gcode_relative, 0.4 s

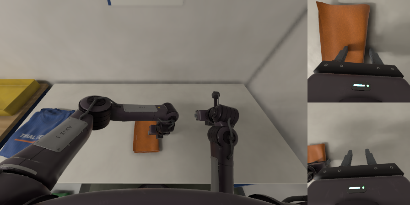R 479 -254 989, 55 0 -84, 0 -100 0, 40. L 455 -11 823, 25 23 -94, 6 -97 -22, 67. Base. Head 0 50. Camera 132 -1 1514, 64 0 -77, 0 -100 0

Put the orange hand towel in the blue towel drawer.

T1 G91 G1 X0.0 Y-0.5 Z-0.1
T2 G91 G1 X0.2 Y5.8 Z0.9 A4.1 B0.3 C0.0 S45.1
